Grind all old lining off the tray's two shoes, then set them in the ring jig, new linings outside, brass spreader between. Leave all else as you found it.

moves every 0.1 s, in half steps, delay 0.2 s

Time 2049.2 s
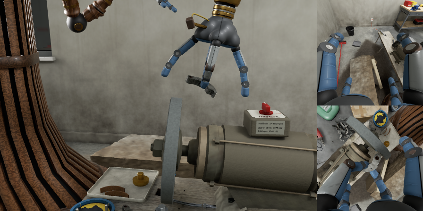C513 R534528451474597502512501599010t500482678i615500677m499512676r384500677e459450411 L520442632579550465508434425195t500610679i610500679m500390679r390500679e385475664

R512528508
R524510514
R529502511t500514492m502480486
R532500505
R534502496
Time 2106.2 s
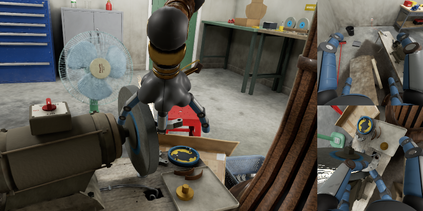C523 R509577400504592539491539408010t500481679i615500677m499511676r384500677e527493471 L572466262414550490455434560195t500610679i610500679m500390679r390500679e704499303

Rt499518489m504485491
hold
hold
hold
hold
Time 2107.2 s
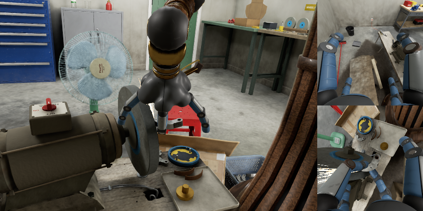C523 R509577400504592539491539408010t500481679i615500677m499511676r384500677e527493471 L572466262414550490455434560195t500610679i610500679m500390679r390500679e704499303

hold
hold
hold
hold
hold
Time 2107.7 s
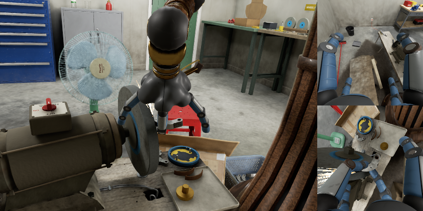C523 R509577400504592539492539408010t500481679i615500677m499511676r384500677e527493471 L572466262414550490455434560195t500610679i610500679m500390679r390500679e704499303

hold
hold
hold
hold
hold
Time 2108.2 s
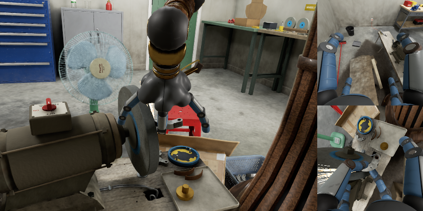C523 R509577400504592539491539408010t500481679i615500677m499511676r384500677e527493471 L572466262414550490455434560195t500610679i610500679m500390679r390500679e704499303

hold
hold
hold
hold
hold
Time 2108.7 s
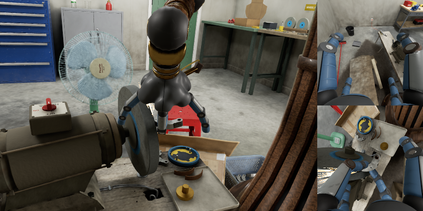C523 R509577400504592539491539408010t500481679i615500677m499511676r384500677e527493471 L572466262414550490455434560195t500610679i610500679m500390679r390500679e704499303

hold
hold
hold
hold
hold
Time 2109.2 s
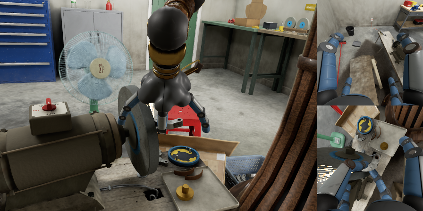C523 R509577400504592539491539408010t500481679i615500677m499511676r384500677e527493471 L572466262414550490455434560195t500610679i610500679m500390679r390500679e704499303

Rt499518489m505486491
hold
hold
hold
hold
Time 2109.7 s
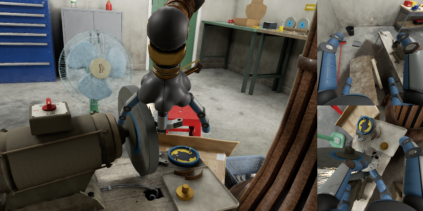C523 R509577400504592539491539408010t500481679i615500677m500511676r384500677e527493471 L572466262414550490455434560195t500610679i610500679m500390679r390500679e704499303

hold
R504502499497498505500
R511502502494498510500t499518489
R515502503
R515500501
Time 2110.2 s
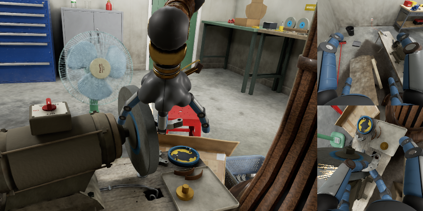C523 R510577400501593536491536407009t500482678i615500677m501512676r384500677e528493473 L571466262414550490455434560195t500610679i610500679m500390679r390500679e704499303

R514492491
R515486482t499517489m503484490
R509490486
R503498493
hold
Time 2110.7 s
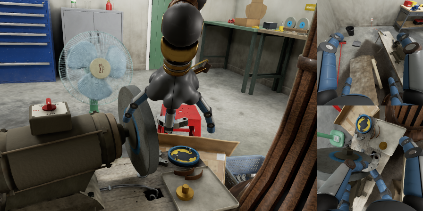C523 R514575399500593536491536407009t500482678i615500677m500512676r384500677e529493473 L572466262414550490455434560195t500610679i610500679m500390679r390500679e704499303

hold
hold
hold
hold
hold
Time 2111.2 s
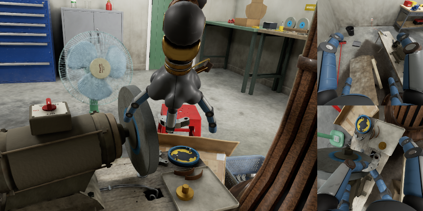C523 R514575399500593536491536407009t500482678i615500677m500512676r384500677e529493473 L572466262414550490455434560195t500610679i610500679m500390679r390500679e704499303

hold
hold
hold
R515466493
R530432489498496500500
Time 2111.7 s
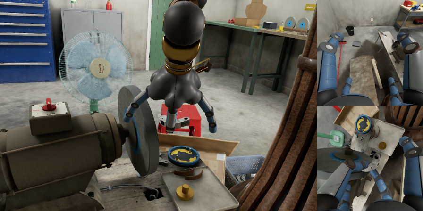C523 R514575399500593536491536407009t500482678i615500677m500512676r384500677e529493473 L572466262414550490455434560195t500610679i610500679m500390679r390500679e704499303

R537428502487474495500e490466557
R539444520475450491500e481438599
R538456534469438490500e480416623
R537464539468432493500e486402632
R537468539469428497500e492390631
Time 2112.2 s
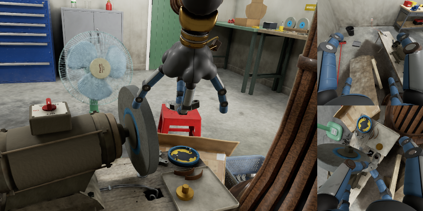C523 R522560400496597523516523404009t500482678i615500677m500512676r384500677e526483489 L572466262414550490455434560195t500610679i610500679m500390679r390500679e704499303

R536470535471434500500t499516490m502484490e499388617
R525480521482458500500e505420577
Re506462538
hold
hold
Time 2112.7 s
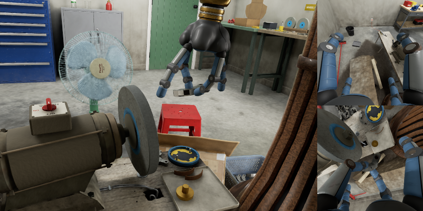C523 R530552408491600496562503422009t500482678i615500677m500512676r384500677e524463510 L572466263414550490455434560195t500610679i610500679m500390679r390500679e704499303

R500502498
hold
hold
R500502498
hold
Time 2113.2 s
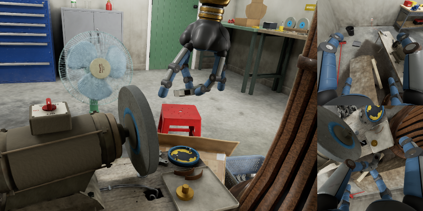C523 R530553408492600496562502422009t500482678i615500677m500512676r384500677e524463510 L572466262414550490455434560195t500610679i610500679m500390679r390500679e704499303

hold
hold
hold
hold
Rm501484489
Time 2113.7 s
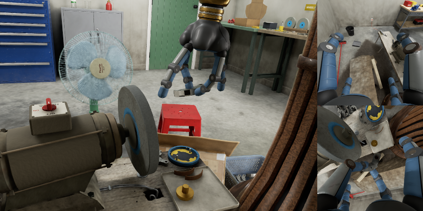C523 R530553408492600496562502422009t500482678i615500677m500512676r384500677e524463510 L572466262414550490455434560195t500610679i610500679m500390679r390500679e704499303

hold
hold
hold
hold
hold
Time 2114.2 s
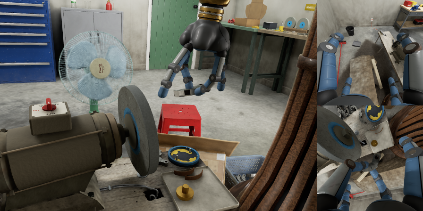C523 R530553408492600496562502422009t500482678i615500677m500512675r384500677e524463510 L572466262414550490455434560195t500610679i610500679m500390679r390500679e704499303

hold
hold
hold
hold
hold
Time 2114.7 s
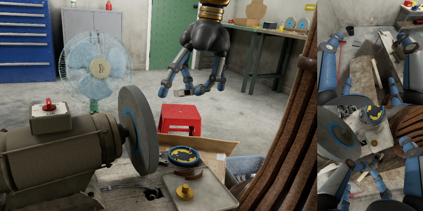C523 R530553408492600496562502422009t500482678i615500677m500512675r384500677e524463510 L572466262414550490455434560195t500610679i610500679m500390679r390500679e704499303

hold
hold
hold
hold
hold
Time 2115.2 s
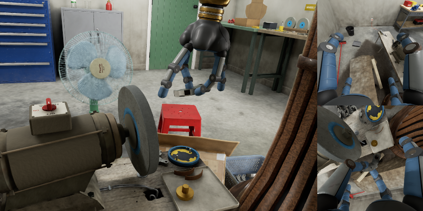C523 R530553408492600496562502422009t500482678i615500677m500512675r384500677e524463510 L572466262414550490455434560195t500610679i610500679m500390679r390500679e704499303

hold
hold
hold
hold
hold
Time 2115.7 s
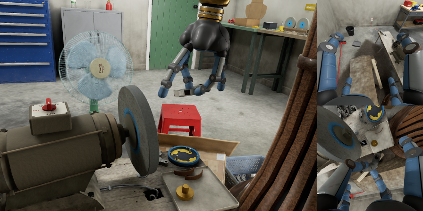C523 R530553408492600496562502422009t500482678i615500677m500512675r384500677e524463510 L572466262414550490455434560195t500610679i610500679m500390679r390500679e704499303

hold
hold
hold
hold
hold
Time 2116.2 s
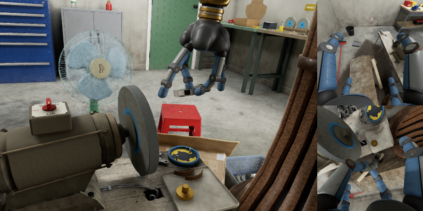C523 R530553408492600496562502422009t500482678i615500677m500512675r384500677e524463510 L572466262414550490455434560195t500610679i610500679m500390679r390500679e704499303

hold
hold
hold
R456494485511526493500
R410486473522552487500
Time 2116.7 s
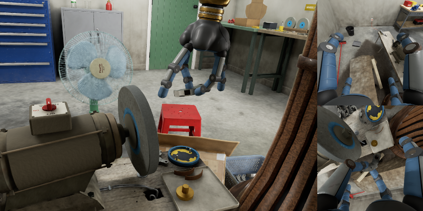C523 R530553408492600496562502422009t500482678i615500677m500512675r384500677e524463510 L572466262414550490455434560195t500610679i610500679m500390679r390500679e704499303

R387482470525558484500e469536433
R382486477523548485500e466524438
R384494495513524487500e492524465
R388504513503502487500e500506492
R390508522497490486500
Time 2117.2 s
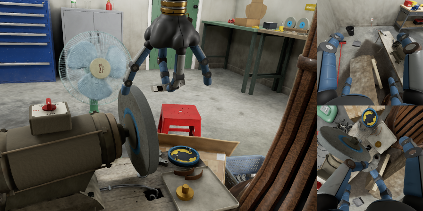C523 R505550404507599514528512405009t500482678i615500677m500512675r384500677e518473493 L571466262414550490455434560195t500610679i610500679m500390679r390500679e704499303

R389508525495486489500e485486499
R389510525493486489500e492500490
R394512522493488487500e482492484
R410518520496490491500m500483490
R433526513497492495500
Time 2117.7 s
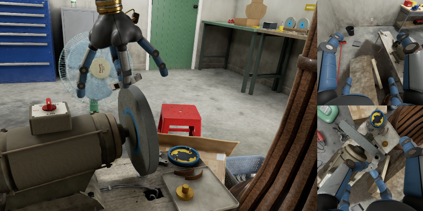C523 R475552410520597512537504407009t500482678i615500677m500512675r384500677e512470488 L572466262414550490455434560195t500610679i610500679m500390679r390500679e704499303

R464532504498496498500
R485532495
R490522484
R487508476
R481502478
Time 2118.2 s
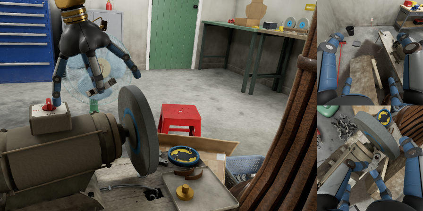C523 R463559412525596510541499409009t500482678i615500677m500512676r384500677e508469483 L572466263414550490455434560195t500610679i610500679m500390679r390500679e704499303

R473502481
R468502487
R466502493
R469498501e494498493
R479490505e504506499
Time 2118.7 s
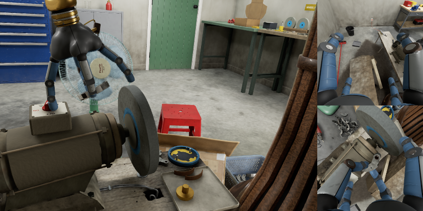C523 R457559408524597510541500409009t500482678i615500677m500512676r394501681e504468477 L572466263414550490455434560195t500610679i610500679m500390679r390500679e704499303

R487474507e510510508
R494462510e508502517
R491474533
R487492552
R490502539
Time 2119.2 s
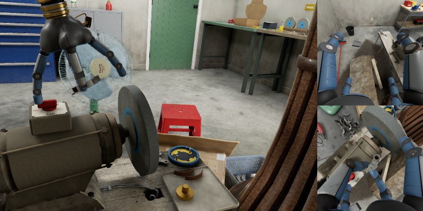C523 R452553411523597510542500409009t500482678i615500677m500512676r385500677e505468479 L572466262414550490455434560195t500610679i610500679m500390679r390500679e704499303

R497502513
R500502498
hold
hold
hold
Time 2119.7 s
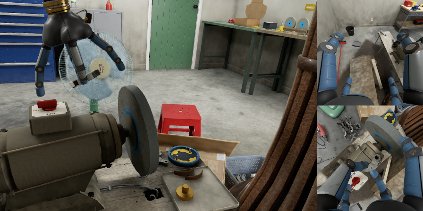C523 R450553418524597510541500409009t500482678i615500677m500512676r385500677e506468482 L572466262414550490455434560195t500610679i610500679m500390679r390500679e704499303

hold
hold
hold
hold
hold
